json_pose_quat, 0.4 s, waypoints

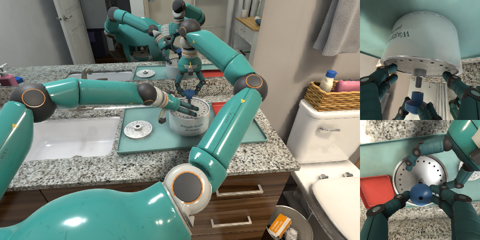R 527 -393 170, 0 -1 -100, 26 97 -1, 35, tips 0 -26 145, 12 26 146, -12 27 146. L 510 -365 107, 39 -69 -61, 84 54 -8, 92, tips 0 55 145, 12 -54 147, -12 -54 147. Base. Camera -184 -130 581, 77 -24 -59, -30 -95 -1
{"right": {"position": [0.527, -0.393, 0.170], "rotation": [0.001, -0.129, -0.992, 0.004], "gripper": 0.035, "thumb": [0.000, -0.026, 0.145], "index": [0.012, 0.026, 0.146], "middle": [-0.012, 0.027, 0.146]}, "left": {"position": [0.510, -0.365, 0.107], "rotation": [0.371, 0.413, 0.796, -0.242], "gripper": 0.092, "thumb": [0.000, 0.055, 0.145], "index": [0.012, -0.054, 0.147], "middle": [-0.012, -0.054, 0.147]}, "base": [0.000, 0.000, 0.000]}

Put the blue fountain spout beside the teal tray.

{"right": {"position": [0.527, -0.393, 0.178], "gripper": 0.021, "thumb": [0.000, 0.011, 0.126], "index": [0.012, -0.004, 0.134], "middle": [-0.012, -0.004, 0.134]}, "left": {"position": [0.510, -0.364, 0.098], "rotation": [0.362, 0.411, 0.801, -0.243], "gripper": 0.094, "thumb": [0.000, 0.056, 0.145]}}
